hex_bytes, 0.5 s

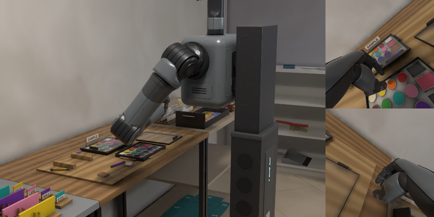R -10 480 2190, 0 100 1, -81 -1 59, 16, tips 17 30 124, 25 63 124, 6 63 124, -13 40 67. L -163 550 1862, -1 100 1, 88 1 -47, 7, tips 17 -30 124, 25 -63 125, 6 -44 74, -13 -40 66. Base. Camera 611, 0 21 98, 100 1 0

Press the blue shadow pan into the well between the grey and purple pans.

7FC801801800800800D4F80080080080080080080080080080080080050142578C800800800EE3800800800800800800800800800800800800800800800
